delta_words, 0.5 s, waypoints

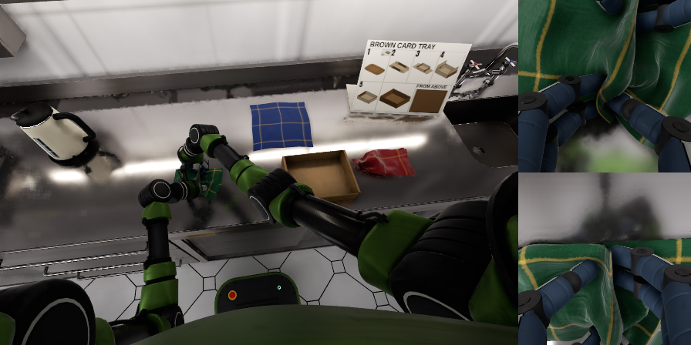R -247 830 466, 0 100 0, 100 0 8, 10, tips 0 -14 145, 12 12 147, -12 14 146. L -246 826 381, -7 90 43, 98 -1 18, 0, tips 0 8 144, 12 -9 145, -12 -5 146. Base. Camera 848, 0 88 48, 100 0 0

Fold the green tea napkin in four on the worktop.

R right 2 down 4 near 1 tipaway 0 close 10t500501500i500491500m500492500 L right 0t500489495i500509497m500510495
